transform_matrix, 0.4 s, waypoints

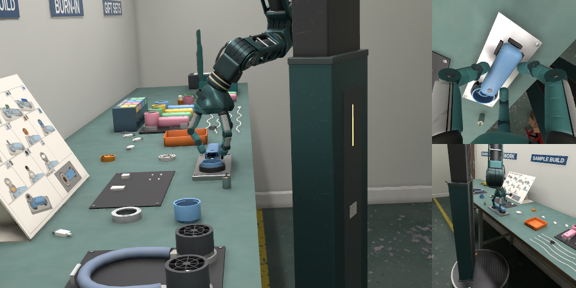R 141 114 49, 1 -1 -100, -86 -51 0, 54, tips 0 -36 152, 30 17 152, -30 18 152. Base. Camera -669 1327 379, 54 -81 -21, -84 -55 -5
matrix: 0.506 -0.863 0.006 0.141 -0.863 -0.506 -0.013 0.114 0.014 0.001 -1.000 0.049; gripper: 0.054; thumb: 0.000 -0.036 0.152; index: 0.030 0.017 0.152; middle: -0.030 0.018 0.152
base: 0.000 0.000 0.000

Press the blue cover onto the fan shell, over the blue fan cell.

matrix: 0.506 -0.863 0.006 0.145 -0.862 -0.506 -0.013 0.114 0.014 0.001 -1.000 0.072; gripper: 0.050; thumb: 0.000 -0.032 0.152; index: 0.028 0.016 0.152; middle: -0.027 0.016 0.152
